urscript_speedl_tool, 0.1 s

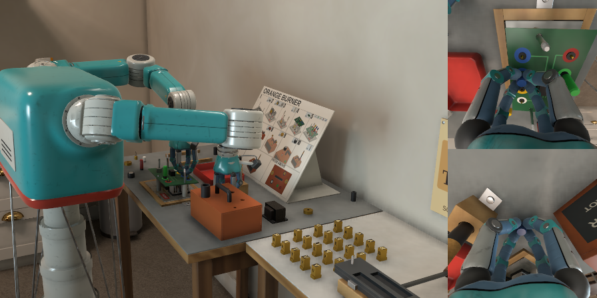R 12 619 1531, 0 100 0, -90 1 -44, 9, tips 0 -12 123, 10 0 123, 0 11 123, -13 0 123. L -120 568 1604, 1 100 1, -33 2 -94, 8, tips 0 10 122, 11 0 122, 0 -11 122, -10 0 122. Base. Camera 638, 0 30 95, 100 0 0

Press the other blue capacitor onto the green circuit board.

speedl(in_tool([0.000, 0.000, 0.000, 0.00, 0.00, 0.00]), a=5) # right
rq_move(255) # right
set_thumb([0.000, 0.012, -0.008]) # right
set_index([-0.013, 0.000, -0.013]) # right
set_middle([0.000, -0.009, -0.015]) # right
set_ring([0.010, 0.000, -0.015]) # right
speedl(in_tool([0.000, 0.000, 0.000, 0.00, 0.00, 0.00]), a=5) # left
rq_move(255) # left
set_thumb([0.000, 0.000, 0.000]) # left
set_index([0.000, 0.000, 0.000]) # left
set_middle([0.000, 0.000, 0.000]) # left
set_ring([0.000, 0.000, 0.000]) # left
set_base([0.000, 0.000, 0.00])
